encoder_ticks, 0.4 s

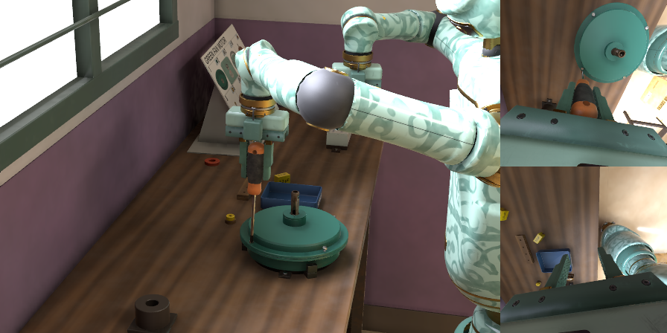R joints 117 75 -91 132 -119 120 -83, 381 -310 191, 0 0 -100, -99 -17 0, 52. L joints 124 27 -105 93 140 -102 3, 529 116 203, 1 2 -100, -100 3 -1, 32. Torso joints 234. Base. Camera 243 1558 801, 19 -91 -37, -98 -21 1
3383,2902,1011,3550,692,3411,1105,52,3462,2350,851,3111,3639,885,2085,32,234,0,0,2048

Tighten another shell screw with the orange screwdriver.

3382,2903,1011,3550,692,3410,1105,52,3568,2308,701,3104,3685,1022,2620,23,234,0,0,2048
